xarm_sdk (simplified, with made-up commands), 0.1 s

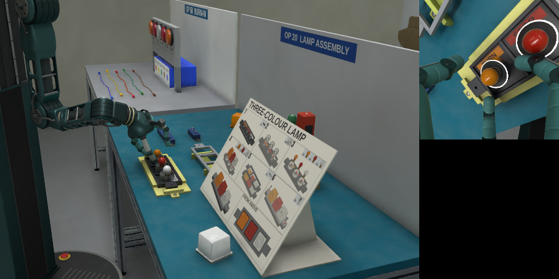R 425 64 53, 30 37 -88, -58 -66 -47, 75, tips 0 -46 152, 40 23 152, -40 23 152. Base. Camera 975 -1211 608, -26 90 -35, 96 28 1
arm.set_servo_cartesian([425.1, 63.8, 52.6, -151.9, 1.1, -40.8])
arm.set_gripper_position(432)
arm.move_thumb(0.0, -45.7, 152.5)
arm.move_index(39.9, 23.0, 151.7)
arm.move_middle(-39.7, 22.9, 152.1)
base.move(0.0, 0.0, 0.0)

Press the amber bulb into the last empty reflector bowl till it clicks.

arm.set_servo_cartesian([423.9, 60.8, 57.6, -151.9, 1.1, -40.8])
arm.set_gripper_position(438)
arm.move_thumb(0.0, -46.0, 152.5)
arm.move_index(40.7, 23.8, 152.1)
arm.move_middle(-39.8, 23.3, 151.9)
base.move(0.2, 0.0, 0.0)
